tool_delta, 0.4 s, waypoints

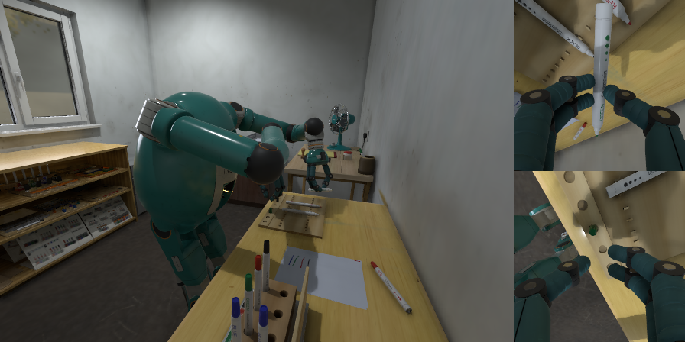R 53 333 807, 0 100 0, 77 0 -63, 18, tips 0 -18 146, 12 17 146, -12 17 147. L 248 308 826, 12 94 -31, 93 0 37, 7, tips 0 13 145, 12 -12 146, -12 -12 146. Base. Camera 428, 0 28 96, 100 -1 0

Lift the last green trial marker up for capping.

R519489519500501494501t500501500i500500500m500500500 L500500500500500500493t500477488i500519492m500519491
